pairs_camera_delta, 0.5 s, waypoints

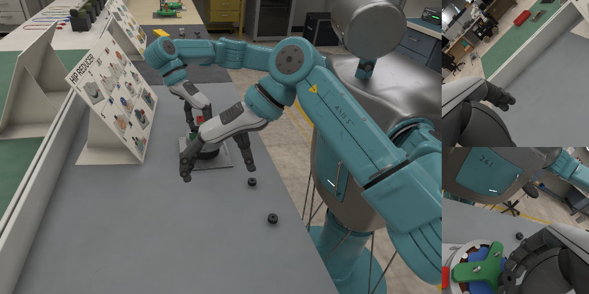R -66 -57 856, -3 82 58, 83 34 -44, 20, tips 15 29 125, 24 64 126, 7 64 125. L -2 39 542, -4 81 58, 98 -7 16, 96, tips 15 12 123, 21 -106 124, 4 -106 125. Base. Camera 1409, 3 -81 -58

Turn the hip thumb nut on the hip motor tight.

R: position x=+0 y=+0 z=+1 rotation rx=+0.2 ry=+5.5 rz=+4.2 grip=-19 thumb thumb_x=+1 thumb_y=+15 thumb_z=-4 index index_x=-1 index_y=-6 index_z=-2 middle middle_x=+0 middle_y=-4 middle_z=-2 | L: position x=+0 y=-1 z=+1 | base forward=+0 left=+0 turn_left=+0.0
